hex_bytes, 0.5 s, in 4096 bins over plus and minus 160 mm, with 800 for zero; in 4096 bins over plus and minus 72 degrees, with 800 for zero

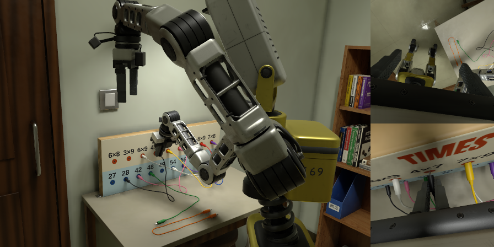R -106 504 1397, -27 89 38, 82 0 58, 10. L -150 145 863, 0 100 0, 9 0 100, 110. Base. Camera 668, 1 25 97, 100 -3 0

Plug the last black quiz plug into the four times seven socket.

8DC80086B800800800FFC8008008008008008000007FD804800
